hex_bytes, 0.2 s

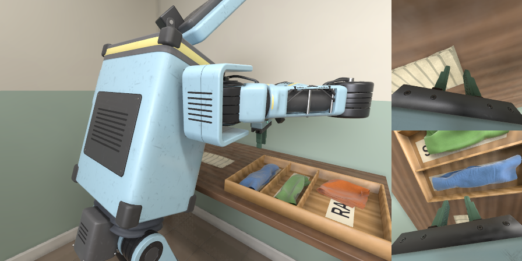R 302 242 826, 13 98 16, -64 20 -74, 37. L -32 354 1106, 8 98 17, -32 -13 94, 33. Base. Camera 1246, 0 22 97, 100 -2 0

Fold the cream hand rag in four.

93978E7D17837FD7F8AAE7C082384085584D696B38800800800
